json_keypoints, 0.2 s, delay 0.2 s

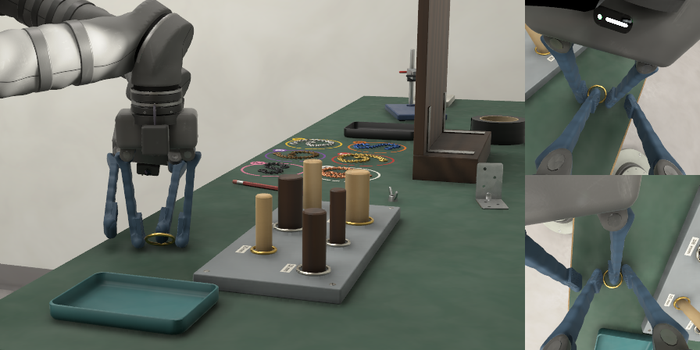R 447 -429 19, 0 5 -100, 100 0 0, 38. L 417 -420 27, -8 -76 -65, -99 0 12, 50. Camera 533 -1522 332, 4 98 -21, 100 -4 0
{"right": {"points": [448.0, -435.3, 138.5, 418.3, -429.2, 18.8, 476.7, -429.3, 18.5]}, "left": {"points": [426.0, -328.7, 105.3, 382.0, -419.5, 31.5, 451.3, -419.7, 23.4]}}

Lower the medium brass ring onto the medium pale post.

{"right": {"points": [448.2, -435.6, 140.9, 423.1, -429.2, 21.1, 473.1, -429.2, 21.0]}, "left": {"points": [425.8, -317.6, 114.2, 381.3, -408.1, 40.3, 451.0, -408.2, 31.8]}}
